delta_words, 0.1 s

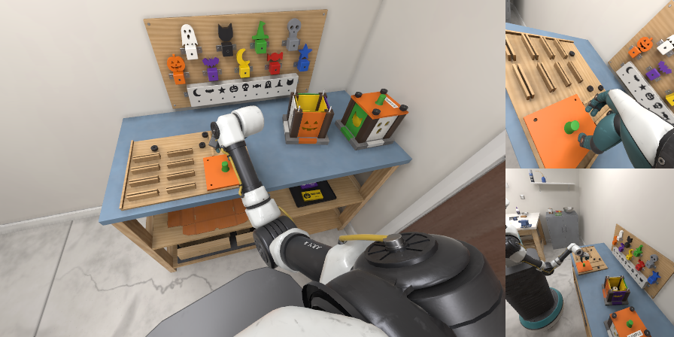R -91 537 508, -1 100 0, -68 -1 73, 42, tips 15 18 124, 23 76 125, 6 75 125, -10 40 66, -22 39 59. Base. Head -29 49. Camera 642, 1 77 63, 100 -2 0

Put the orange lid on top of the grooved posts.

R left 5 down 15 near 3 ccw 1t500499500i500500500m500501500l500500500 B500500500 E500499
